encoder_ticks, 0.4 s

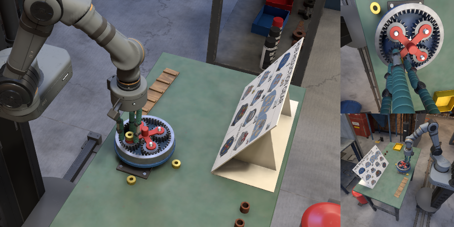R joints 52 -71 17 119 -13 51 -124, 441 -23 93, -1 0 -100, 78 63 -1, 34. Torso joints 752. Base. Camera 858 -919 1135, -22 68 -70, 94 34 3
2642,1236,2241,3406,1901,2633,641,34,752,0,0,2048

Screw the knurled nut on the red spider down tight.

2644,1234,2239,3410,1901,2629,873,21,752,0,0,2048
